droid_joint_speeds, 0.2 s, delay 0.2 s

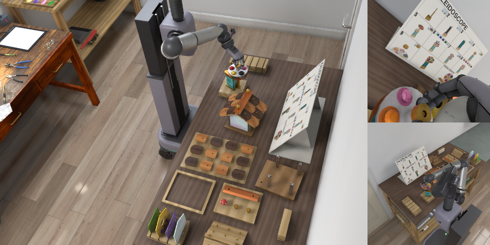R joints 153 44 48 134 -91 -76 103, 411 -122 196, -1 0 -100, 90 -43 0, 19, tips 12 23 104, 20 54 106, 5 56 105, -8 34 48. Torso joints 736. Base. Camera 864 -1493 1527, -33 54 -77, 92 37 -13

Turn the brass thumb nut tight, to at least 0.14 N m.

[-0.20, -0.61, -0.16, -0.79, 1.01, -0.51, 1.25, 0.95, 0.000, 0.000, 0.000, 0.000, 0.000, 0.000, 0.000, 0.000, 0.000, 0.000, 0.005, -0.004, 0.000, 0.000, 0.000, 0.00]
